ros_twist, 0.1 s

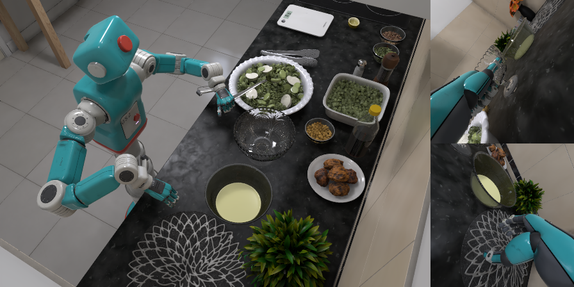R 346 -189 1036, 0 0 -100, 97 26 0, 41, tips 10 6 82, 14 56 82, 3 56 82, -8 56 81, -18 58 72. L 341 196 979, 39 -25 -88, -69 56 -47, 0, tips 43 -63 53, 16 -31 37, 3 -30 36, -8 -28 31, -20 -28 31. Camera 719 -502 1936, -31 49 -82, 88 48 -4

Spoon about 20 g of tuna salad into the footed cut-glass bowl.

right_twist: {linear: {x: 0.000, y: 0.000, z: 0.000}, angular: {x: 0.00, y: 0.00, z: 0.00}}
right_gripper: {position: 0.041}
right_thumb: {thumb_x: 0.000, thumb_y: 0.000, thumb_z: 0.000}
right_index: {index_x: 0.000, index_y: 0.000, index_z: 0.000}
right_middle: {middle_x: 0.000, middle_y: 0.000, middle_z: 0.000}
right_ring: {ring_x: 0.000, ring_y: 0.000, ring_z: 0.000}
right_little: {little_x: 0.000, little_y: 0.000, little_z: 0.000}
left_twist: {linear: {x: -0.003, y: -0.038, z: 0.051}, angular: {x: 0.00, y: 0.00, z: 0.00}}
left_gripper: {position: 0.000}
left_thumb: {thumb_x: 0.000, thumb_y: 0.000, thumb_z: 0.000}
left_index: {index_x: 0.000, index_y: 0.000, index_z: 0.000}
left_middle: {middle_x: 0.000, middle_y: 0.000, middle_z: 0.000}
left_ring: {ring_x: 0.000, ring_y: 0.000, ring_z: 0.000}
left_little: {little_x: 0.000, little_y: 0.000, little_z: 0.000}
